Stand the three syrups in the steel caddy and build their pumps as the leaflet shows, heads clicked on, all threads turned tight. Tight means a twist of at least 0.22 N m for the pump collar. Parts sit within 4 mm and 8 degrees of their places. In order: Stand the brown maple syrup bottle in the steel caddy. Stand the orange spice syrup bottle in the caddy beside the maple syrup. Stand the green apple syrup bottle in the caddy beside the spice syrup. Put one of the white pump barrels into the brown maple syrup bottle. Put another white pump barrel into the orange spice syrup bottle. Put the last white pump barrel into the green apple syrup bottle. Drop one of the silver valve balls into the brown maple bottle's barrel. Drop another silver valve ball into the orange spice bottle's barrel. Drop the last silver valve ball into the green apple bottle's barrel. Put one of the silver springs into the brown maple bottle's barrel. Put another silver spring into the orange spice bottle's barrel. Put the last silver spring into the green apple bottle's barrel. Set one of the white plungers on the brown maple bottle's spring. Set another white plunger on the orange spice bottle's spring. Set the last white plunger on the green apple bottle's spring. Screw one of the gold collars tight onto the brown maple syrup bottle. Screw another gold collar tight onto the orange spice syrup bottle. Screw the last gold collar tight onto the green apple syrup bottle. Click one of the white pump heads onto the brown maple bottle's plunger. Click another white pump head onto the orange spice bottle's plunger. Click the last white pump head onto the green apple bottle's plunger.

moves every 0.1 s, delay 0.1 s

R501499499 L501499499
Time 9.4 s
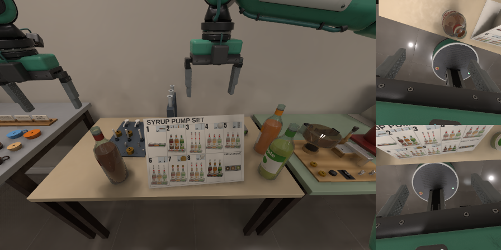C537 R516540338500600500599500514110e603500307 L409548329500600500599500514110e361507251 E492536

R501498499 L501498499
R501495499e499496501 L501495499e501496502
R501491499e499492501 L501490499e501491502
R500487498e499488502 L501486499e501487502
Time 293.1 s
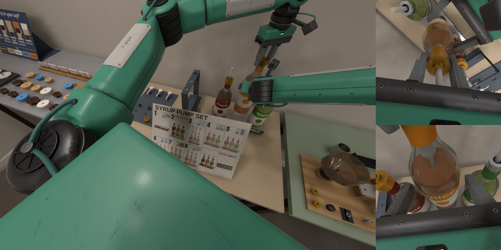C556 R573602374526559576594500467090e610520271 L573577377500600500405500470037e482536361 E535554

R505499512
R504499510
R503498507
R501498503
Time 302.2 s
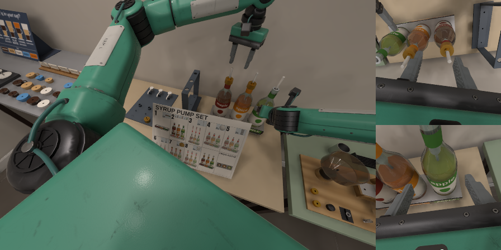C555 R594624355525563574595500467090e633540256 L545580378500600501414500551054e450541368 E535554

R500520498 L443524498499467501500
R500509499 L444524499499468501500
L444524499499468501500e446511490
L445523498500468500500e447509486
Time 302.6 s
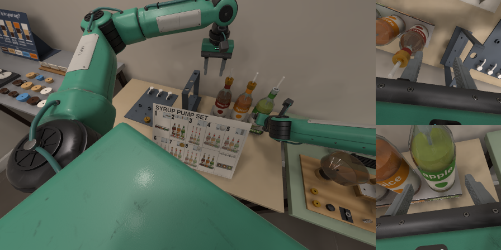C555 R595632355525563574595500467090e633545257 L520591378500600500400500504054e426547365 E535554

L445523498500468500500e448511483
R500499498 L445523499499468501500
L446523499499468501500
L445523499499468501500
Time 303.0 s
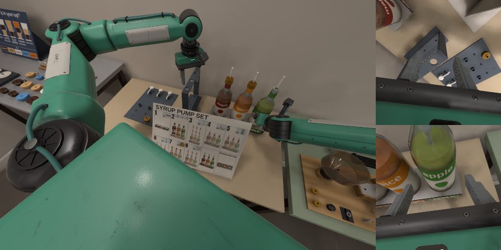C555 R595631355525563574595500468090e634545257 L496601378500600500410500456054e403551356 E535554

R500499499 L445522498500468500500
L445523498500468500500
L446522498499468501500
L445523499499468501500
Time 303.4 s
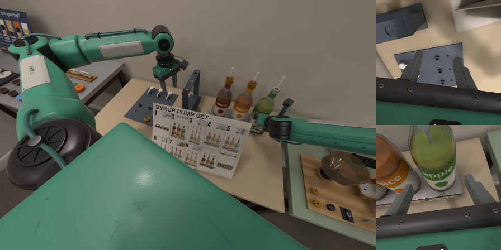C555 R595631355525563574595500467090e634545257 L472611378501600500442500419054e383555342 E535554

L446523499500469500500
L449527499500470500500
L453533499500473501500
L460541499500477501500
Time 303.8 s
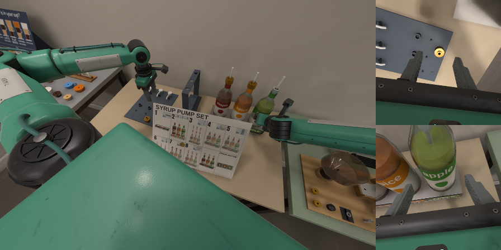C555 R595631355525563574595500467090e634545257 L449623378501600500485500401054e370556327 E535554

L470548499500482500500
L480550499500487500500
L487548498500492500500
L494538498
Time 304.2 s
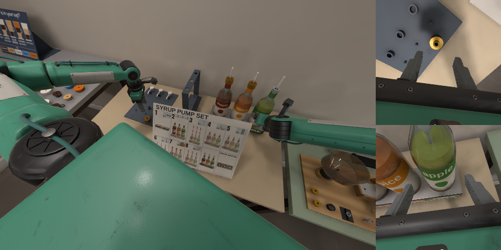C555 R595631355525563574595500467090e634545257 L437645377500600499510499401054e369556325 E535554

L498524499501499500500
L500512499
hold
hold
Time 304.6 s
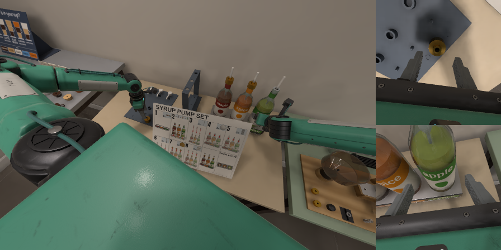C555 R595631355525563574595500467090e634545257 L435655377500600500512500401054e370557327 E535554

hold
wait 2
R501499499 L501499500
L502499500
hold
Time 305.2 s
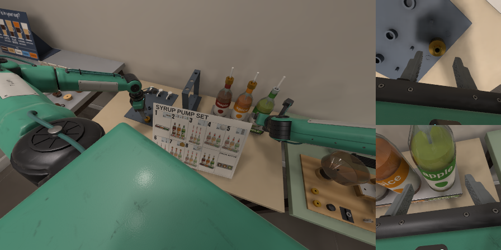C555 R595631355525563574595500467090e634545257 L436655378500600500512500401054e370557327 E535554

hold
R500499499
L500500499
L499507499
L499514500
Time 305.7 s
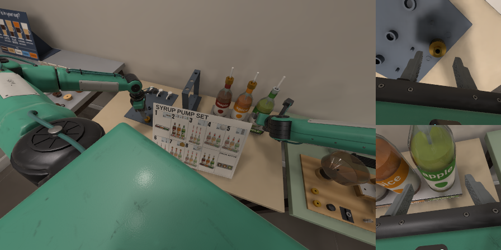C555 R595631355525563574595500467090e634545257 L436656378500600500512500401054e371557328 E535554

L499517500
L500518500
L500517499
L501517498
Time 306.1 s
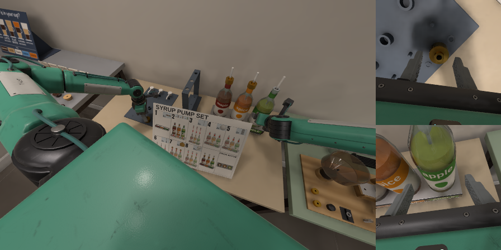C555 R595631355525563574595500467090e634545257 L435664378500600500512500401054e373559331 E535554

L500516499e508503511
L500515499e508503510
L501509499e505502507
L500502499e503501504
